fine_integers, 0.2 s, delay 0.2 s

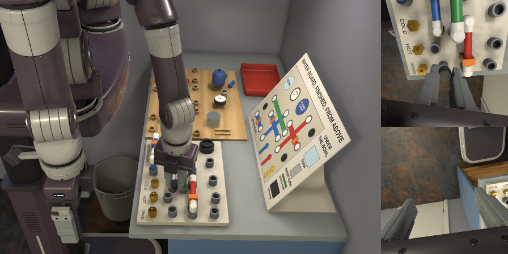R 93 -382 247, 0 0 -100, 0 100 0, 94. L 278 -181 117, -1 2 -100, 96 -28 -1, 20. Base. Camera 278 -832 828, 4 77 -63, 100 -2 4
9313,-38188,24675,4,-31408,-10,9400,27812,-18130,11670,-24946,-18725,-131,2050,0,0,0

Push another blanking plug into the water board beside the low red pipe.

9367,-38165,24668,0,-31405,-4,9400,27347,-20500,7426,-25056,-18799,-26,124,13,-6,-2
